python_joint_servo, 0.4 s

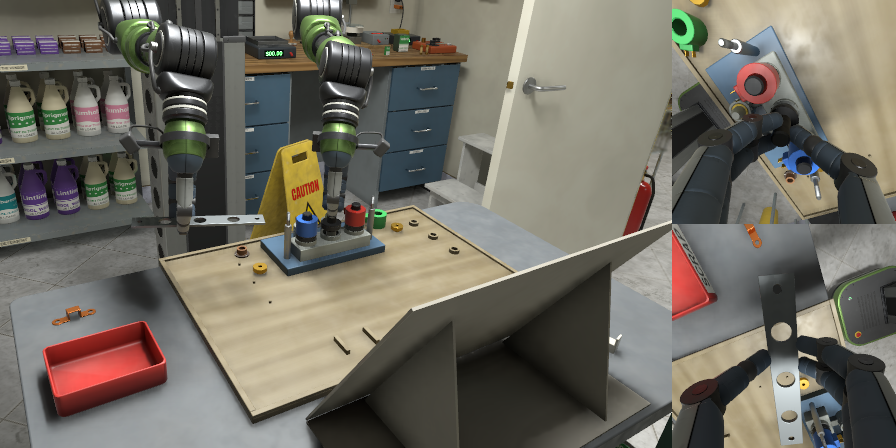R joints 1 15 84 -13 -64 -165, 613 -266 139, -7 -6 -100, -96 27 6, 22, tips 0 -20 145, 12 19 146, -12 19 146. L joints -21 22 68 9 -55 165, 615 -2 110, -6 3 -100, 83 -56 -6, 7, tips 0 13 145, 12 -10 146, -12 -12 146. Torso joints 842. Base. Camera 1354 -480 523, -74 49 -45, 52 85 7
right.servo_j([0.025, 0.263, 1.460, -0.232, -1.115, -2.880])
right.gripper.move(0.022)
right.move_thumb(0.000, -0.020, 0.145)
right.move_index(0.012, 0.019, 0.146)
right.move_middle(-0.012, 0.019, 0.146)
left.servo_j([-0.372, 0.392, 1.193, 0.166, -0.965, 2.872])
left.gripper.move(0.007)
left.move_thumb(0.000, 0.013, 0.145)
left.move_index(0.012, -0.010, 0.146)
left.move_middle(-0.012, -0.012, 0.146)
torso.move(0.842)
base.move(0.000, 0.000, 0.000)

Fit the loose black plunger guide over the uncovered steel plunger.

right.servo_j([0.025, 0.263, 1.462, -0.230, -1.116, -2.881])
right.gripper.move(0.007)
right.move_thumb(0.000, 0.001, 0.136)
right.move_index(0.012, 0.002, 0.140)
right.move_middle(-0.012, -0.001, 0.138)
left.servo_j([-0.371, 0.396, 1.154, 0.170, -0.928, 2.864])
left.gripper.move(0.000)
left.move_thumb(0.000, 0.008, 0.143)
left.move_index(0.012, -0.005, 0.144)
left.move_middle(-0.012, -0.008, 0.144)
